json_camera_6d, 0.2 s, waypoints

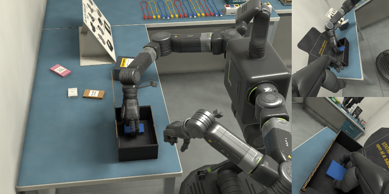R -49 131 1633, -1 77 64, 5 64 -77, 47, tips 15 16 124, 23 78 125, 6 78 125, -10 43 56, -22 42 51. L 117 173 1368, -1 77 64, 60 51 -61, 30, tips 15 -24 124, 24 -70 125, 6 -69 125, -10 -40 66, -22 -40 59. Base. Camera 1175, 1 -77 -64
{"right": {"position": [-0.049, 0.131, 1.633], "rotation": [0.999, -0.023, 0.044, 0.049, 0.639, -0.768], "gripper": 0.047, "thumb": [0.015, 0.016, 0.124], "index": [0.023, 0.078, 0.125], "middle": [0.006, 0.078, 0.125], "ring": [-0.010, 0.043, 0.056], "little": [-0.022, 0.042, 0.051]}, "left": {"position": [0.117, 0.173, 1.368], "rotation": [0.799, -0.380, 0.466, 0.601, 0.513, -0.612], "gripper": 0.030, "thumb": [0.015, -0.024, 0.124], "index": [0.024, -0.070, 0.125], "middle": [0.006, -0.069, 0.125], "ring": [-0.010, -0.040, 0.066], "little": [-0.022, -0.040, 0.059]}, "base": [0.000, 0.000, 0.000]}

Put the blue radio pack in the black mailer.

{"right": {"position": [-0.049, 0.137, 1.638], "rotation": [0.999, -0.021, 0.044, 0.048, 0.638, -0.769], "gripper": 0.034, "thumb": [0.015, 0.017, 0.124], "index": [0.023, 0.078, 0.125], "middle": [0.006, 0.078, 0.125], "ring": [-0.010, 0.043, 0.055], "little": [-0.021, 0.041, 0.051]}, "left": {"position": [0.117, 0.173, 1.367], "rotation": [0.799, -0.380, 0.466, 0.602, 0.513, -0.612], "gripper": 0.030, "thumb": [0.015, -0.024, 0.124], "index": [0.024, -0.070, 0.125], "middle": [0.006, -0.069, 0.125], "ring": [-0.010, -0.041, 0.067], "little": [-0.021, -0.040, 0.059]}, "base": [0.000, 0.000, 0.000]}
